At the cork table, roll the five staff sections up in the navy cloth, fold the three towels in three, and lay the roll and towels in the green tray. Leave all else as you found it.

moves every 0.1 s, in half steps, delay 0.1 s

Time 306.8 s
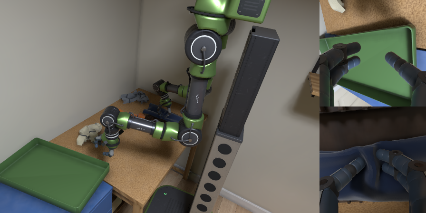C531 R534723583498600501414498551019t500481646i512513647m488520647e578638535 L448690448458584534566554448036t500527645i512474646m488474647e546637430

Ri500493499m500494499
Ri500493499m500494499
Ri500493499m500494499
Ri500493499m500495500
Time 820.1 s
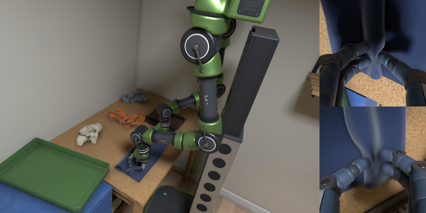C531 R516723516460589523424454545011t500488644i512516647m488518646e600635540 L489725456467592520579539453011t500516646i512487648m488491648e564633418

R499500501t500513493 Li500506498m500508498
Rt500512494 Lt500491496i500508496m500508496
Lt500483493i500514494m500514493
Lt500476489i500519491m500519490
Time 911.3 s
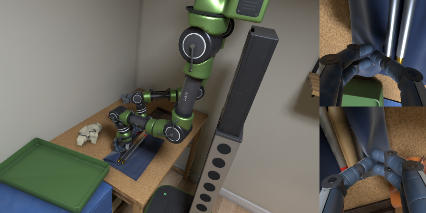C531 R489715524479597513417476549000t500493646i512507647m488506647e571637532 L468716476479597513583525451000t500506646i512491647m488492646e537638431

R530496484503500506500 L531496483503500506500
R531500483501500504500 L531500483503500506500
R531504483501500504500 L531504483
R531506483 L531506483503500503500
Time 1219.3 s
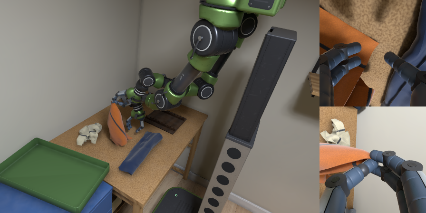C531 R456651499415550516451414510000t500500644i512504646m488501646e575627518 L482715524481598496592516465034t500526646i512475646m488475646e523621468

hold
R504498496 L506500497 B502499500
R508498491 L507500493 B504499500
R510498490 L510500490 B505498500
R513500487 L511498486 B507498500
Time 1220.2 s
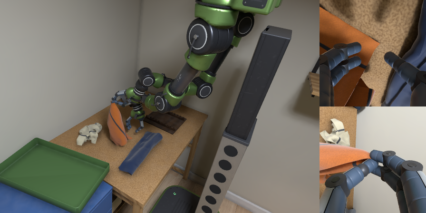C531 R456651500415550516451414510000t500500644i512504646m488501646e574627521 L482715524481598496592516465034t500526646i512475646m488475646e523624467

R525498472 L525500474 B514495499
R524498470 L525500472 B514495499
R525500469 L525500469 B515495500
R527498467 L528498466 B515495500
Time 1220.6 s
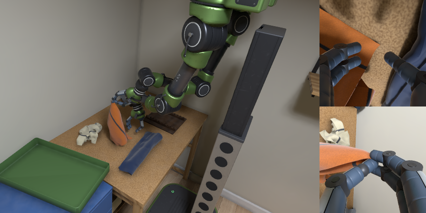C531 R456651500415550516451413510000t500500644i512504646m488501646e572628525 L482715524481598496592516465034t500526646i512475646m488475646e523627467

R530498467 L528498466 B516494500
R530498467 L527498467 B515494500
R528498469 L527500467 B515494500
R527500470 L527500470 B515495499
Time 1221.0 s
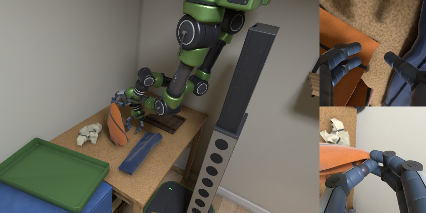C531 R456651500415550516451414510000t500500644i512504646m488501646e570628529 L482715524481598496592516465034t500526646i512475646m488475646e523629466

R527498470 L527500470 B514495499
R524500470 L524500473 B513496500
R522498472 L521498473 B512496500
R521498476 L520498477 B511496500
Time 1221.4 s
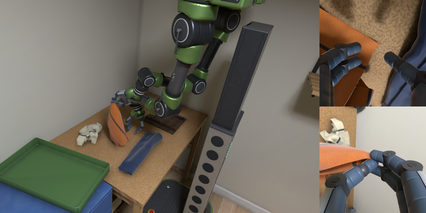C531 R456651500415550517451414510000t500500644i512504646m488501646e568629533 L482715524481598496592516465034t500526646i512475646m488475646e523631465

R517498480 L518498479 B509496500
R515498484 L515498484 B507497500
R514498486 L514500486 B506498500
R511498489 L510500490 B504499500
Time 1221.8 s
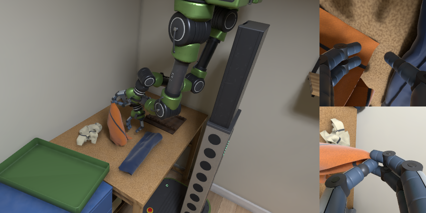C531 R456651500415550517451414510000t500500644i512504646m488501646e566629536 L482715524481598496592516464034t500526646i512475646m488475646e523631464

hold
L504498496
R504498499 L503498497
hold
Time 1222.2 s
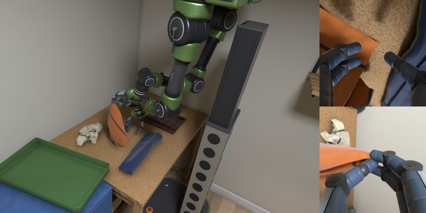C531 R456651499415550517451414510000t500500644i512504646m488501646e565629536 L483715523481598496592516464034t500526646i512475646m488475646e524632464

hold
hold
hold
hold
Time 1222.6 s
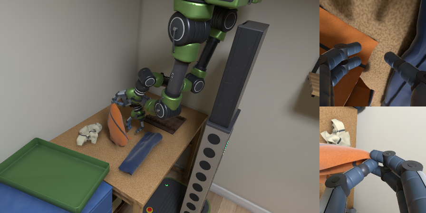C531 R456651499415550516451414510000t500500644i512504646m488501646e566629536 L483715523481598496592516464034t500526646i512475646m488475646e523631464

hold
hold
hold
hold
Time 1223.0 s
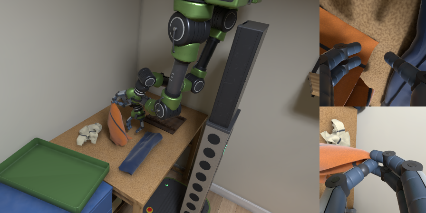C531 R456651499415550516451414510000t500500644i512504646m488501646e566629536 L483715523481598496592516464034t500526646i512475646m488475646e523631464

hold
hold
hold
hold
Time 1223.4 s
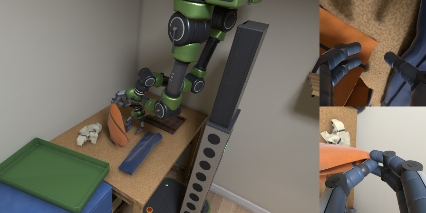C531 R456651499415550516451414510000t500500644i512504646m488501646e566629536 L483715523481598496592516464034t500526646i512475646m488475646e523631464

hold
hold
hold
L501504499500502500500
L497510497501504499500
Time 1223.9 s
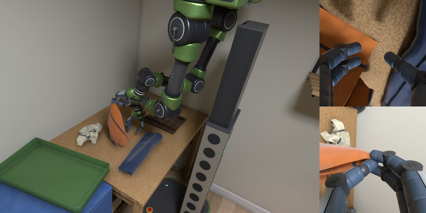C531 R456651499415550516451414510000t500500644i512504646m488501646e566629536 L483715523481598496592516464034t500526646i512475646m488475646e523631464

L493520496500510497500
L487530493501514496500
L483540492501518493500
L479546490503522492500
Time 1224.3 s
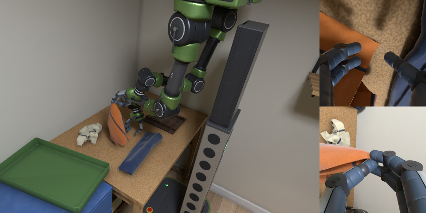C531 R456651499415550516451414510000t500500644i512504646m488501646e566629536 L481720522484599498590514458034t500526646i512475646m488475646e522631466

L480546492501522493500
L483540492503520494500
L487530493501514496500
L493520496500510497500
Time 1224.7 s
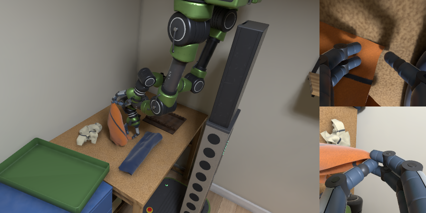C531 R456651499415550516451414510000t500500644i512504646m488501646e566629536 L478726521488599500585511448034t500526646i512475646m488475646e518630469

L497510497
L501504499500502500500
hold
hold
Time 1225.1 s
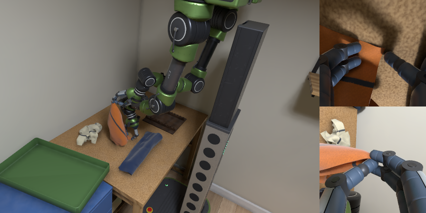C531 R456651499415550516451413510000t500500644i512504646m488501646e566629536 L477728520489599501583510446033t500526645i512475646m488475646e516630471

hold
L499502501t500497500i500503500m500503500
Lt500496500i500505500m500504500
L496500501m500504500
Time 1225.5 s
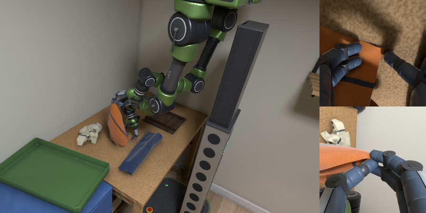C531 R456651499415550516451414510000t500500644i512504646m488501646e566629537 L477728520489599501583509446031t500525645i512477646m488477646e516630471

L494502503t500495500i500505500m500504500
L494502503t500495500i500505500m500504500
L496500504t500495500i500505500m500504500
Lt500495500i500505500m500504500
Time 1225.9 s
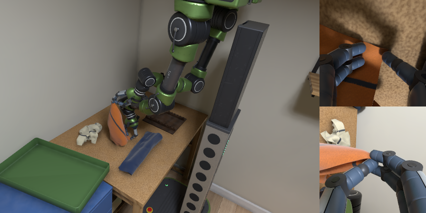C531 R456651499415550516451414510000t500500644i512504646m488501646e566629537 L476728521489599501583510446023t500522646i512482646m488481646e516630472

Lt500495500i500505500m500504500
Lt500495500i500505500m500504500
Lt500495500i500505500m500504500
Lt500495500i500505500m500504500
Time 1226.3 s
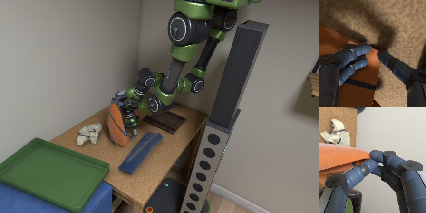C531 R456651499415550516451414510000t500500644i512504646m488501646e566629536 L475728521489599501583510446011t500515646i512489647m488486646e515630472

Lt500495500i500505500m500504500
Lt500495500i500505500m500504500
Lt500495500i500505500m500504500
Lt500495500i500505500m500504500
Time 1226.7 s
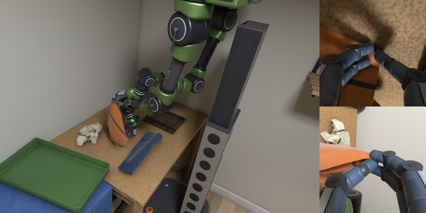C531 R456651499415550516451414510000t500500644i512504646m488501646e566629536 L475728521489599501583510446002t500511646i512493647m488490646e515630472

Lt500494500i500506500m500505500
Lt500493499m500505500
Lt500497499m500506500
Li500503498m500507499
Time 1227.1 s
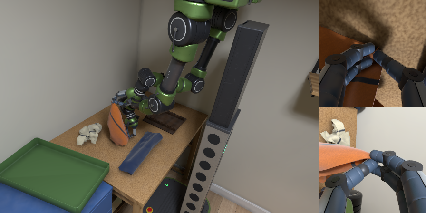C531 R456651499415550516451414510000t500500644i512504646m488501646e566629537 L475728521488599501583510446000t500509647i512495649m488493648e516630472

Lt500491496i500508496m500505497
Lt500482491i500514493m500511494
Lt500474486i500521490m500517491
Lt500473485i500522489m500517491
hold
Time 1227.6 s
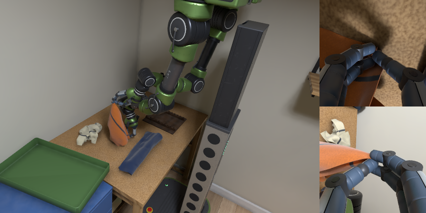C531 R456651499415550516451414510000t500500644i512504646m488501646e566629537 L475728521488599501583510446000t500507646i512495648m488499645e516630472

hold
hold
hold
hold
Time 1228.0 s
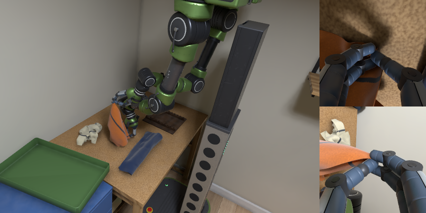C531 R456651499415550516451414510000t500500644i512504646m488501646e566629537 L475728521488599501583510446000t500505646i512495648m488500645e516630472

hold
hold
hold
hold
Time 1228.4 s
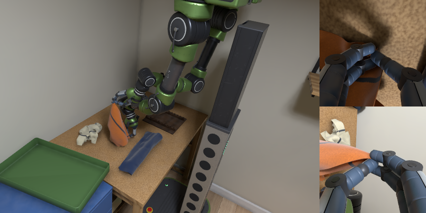C531 R456651499415550516451414510000t500500644i512504646m488501646e566629536 L475728521488599501583510446000t500505646i512495648m488500645e516630472

hold
hold
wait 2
R499498504
R496498510500498497500 L504500501500500503500
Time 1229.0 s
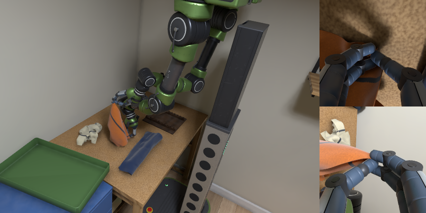C531 R456651499415550516451414510000t500500644i512504646m488501646e566629536 L475728521488599501583510446000t500505646i512495648m488500645e516630472

R487500521499494496500 L506498503503500506500
R478502531499492493500 L507494504503500508500
R469502540500490492500 L507490504506500511500
R463504545499490490500 L507488504507500513500t500477486
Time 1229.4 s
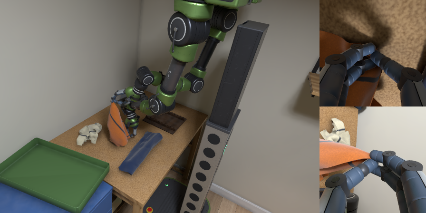C531 R454651502416552514448415509000t500500644i512504646m488501646e564629537 L476728521486599502583513446000t500505645i512495648m488500645e517630471

R461506548499490490500 L508486503507500513500i500523488
R459508547500490489500 L507484501507500513500
R456508544500488489500 L507484499506500514500
R455506540500488489500 L507482499507500516500
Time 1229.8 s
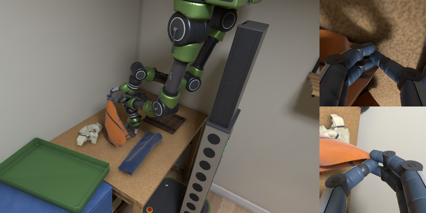C531 R446653511419558508442419505000t500500644i512504646m488501646e558627539 L477725522478597506582522447000t500504645i512495648m488500645e522631465

R454510538499490490500 L507480496509502514500
R452510537499492493500 L506478494511506514500
R451512536499494493500 L503474489511508514500
R451514536500494494500 L501472484511508514500
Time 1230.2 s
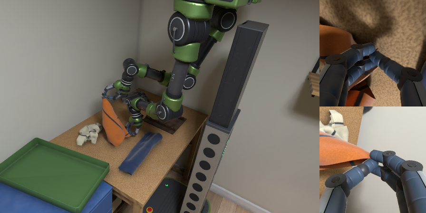C531 R439655516422562503438422503000t500500644i512504646m488501646e552625539 L477723522471595511579530447000t500504645i512495648m488500645e526632460

R449516534500494494500 L498472482511508514500
R451518533500494494500 L497472480511508514500
R452520529500494494500 L496474479513510513500
R453522527500494497500 L496476476513512513500
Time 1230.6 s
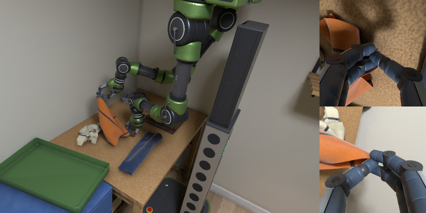C531 R430658522424565500435424501000t500500644i512504646m488501646e544622540 L477718519464591519574540445000t500504645i512495648m488500645e531632452

R456526521500494503500 L490478470513516507500
R459528521500496508500 L487480465510518504500
R462532519500496511500 L480482458510520501500
R463536517500496511500 L477484452510522501500
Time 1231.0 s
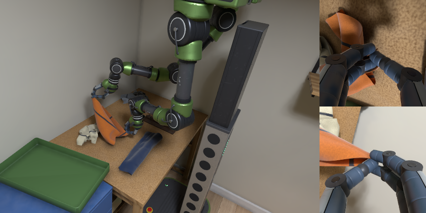C531 R421662526424565498435424498000t500500644i512504646m488501646e538618541 L475714515462588528567547443000t500504645i512495648m488500645e537631445

R466538517500496511500 L473486442511522500500
R468542516499496510500 L470486439511522500500
R472540514499496510500 L470488437508520500500
R475536511500496508500 L471490444507518501500
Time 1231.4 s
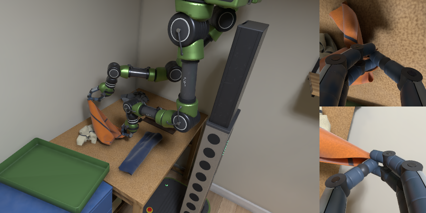C531 R415669529420560496440420497000t500500644i512504646m488501646e534616543 L470712506467586539559551438000t500504645i512495648m488500645e544630444

R483528509500498508500 L477494455504514501500
R492520506 L486496469503508500500
R497510503
hold
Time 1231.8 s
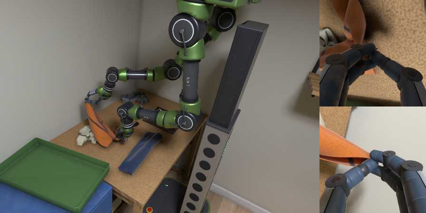C531 R410675530417556495444417496000t500500644i512504646m488501646e531614543 L466710497471584545553554434000t500504645i512495648m488500645e547630446

L501498499
hold
hold
hold
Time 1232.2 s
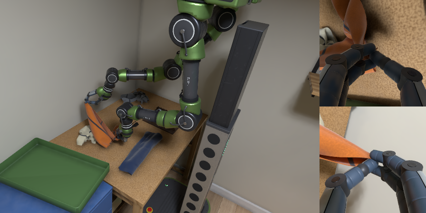C531 R410675531417556495444417496000t500500644i512504646m488501646e531614543 L465710496471584545553554434000t500504645i512495648m488500645e547630447

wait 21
R503504500e499506501 Le501506499
R503514500e499516501 L503496500e504516499
R503524500e499526501 Le506526497
R503532500e499536501 Le507534496
R504538501e499542501 L501498501e506540497
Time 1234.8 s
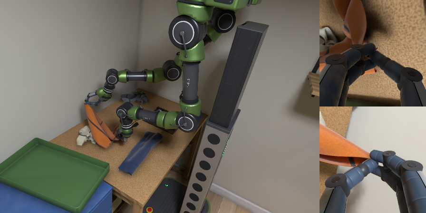C531 R410678530417556495444417496000t500500644i512504646m488501646e531618543 L465710496471584545553553434000t500504645i512495648m488500645e548634446

R504544501e499546501 Le506544497
R504546501e499548501 Le506546497
R501544501e497546500 Le506546497
R501540501e497542500 Le504542499
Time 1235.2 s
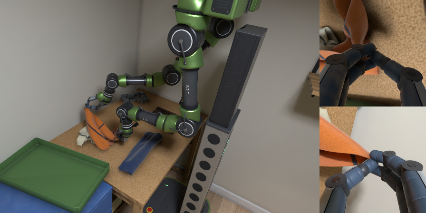C531 R410685530417556495444417496000t500500644i512504646m488501646e531624543 L465710496471584545553554434000t500504645i512495648m488500645e549639446

R503534500e497536500 L503500500e503536500
R503526500e499526501 Le503528500
R503516500e499518501
hold
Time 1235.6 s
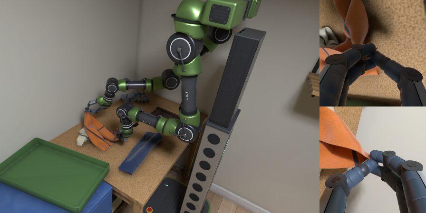C531 R410692531417556495444417496000t500500644i512504646m488501646e531630543 L465710496471584545553553434000t500504645i512495648m488500645e550646445

hold
hold
hold
hold
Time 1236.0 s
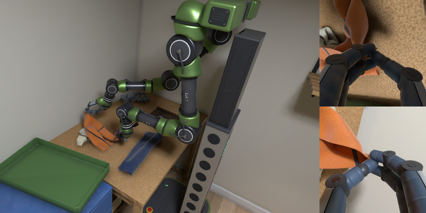C531 R410693531417556495444417496000t500500644i512504646m488501646e531632543 L465710496471584545553554434000t500504645i512495648m488500645e550647445

R501500496500498500500
R500504489
R497512477500496500500
R493520468
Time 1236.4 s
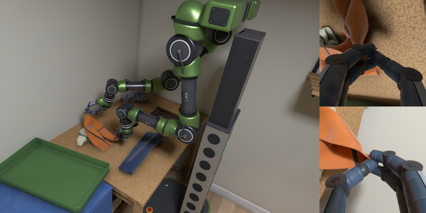C531 R410693530417556494444417496000t500500644i512504646m488501646e531631543 L465710496471584545553554434000t500504645i512495648m488500645e550647445

R490524456500496500500
R487526451500494500500
R488528449500494500500
R491524455500494500500
